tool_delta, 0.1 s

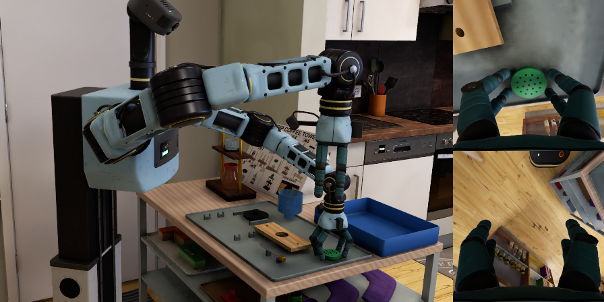R 208 296 1004, 0 100 0, 21 0 98, 112, tips 19 -66 131, 19 66 131, -19 66 131, -19 -66 131. L 331 668 1512, 0 100 0, 95 0 31, 56, tips 19 37 131, 19 -36 131, -19 -36 131, -19 36 131. Base. Camera 1509, 1 23 97, 100 -3 0

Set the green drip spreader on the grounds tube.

R500500500500500500500t500500500i500500500m500500500r500500500 L500500500500500500493t500495500i500505500m500505500r500495500 B500500500
